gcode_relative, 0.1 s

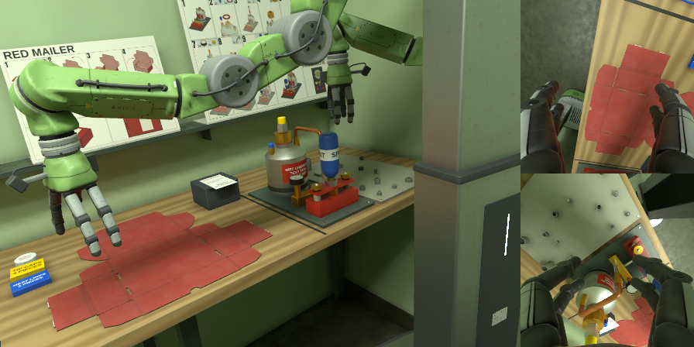R 316 45 233, 0 0 -100, -91 41 1, 70, tips 18 -43 146, 18 43 146, -18 43 146, -18 -43 146. L 73 764 180, 0 0 -100, 92 40 0, 126, tips 18 74 147, 18 -74 147, -18 -74 147, -18 74 147. Base. Camera -633 701 458, 88 -35 -31, -41 -91 -12

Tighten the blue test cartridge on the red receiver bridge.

T1 G91 G1 X7.9 Y-9.9 Z-4.2 A-0.1 B0.0 C7.4 S70.2
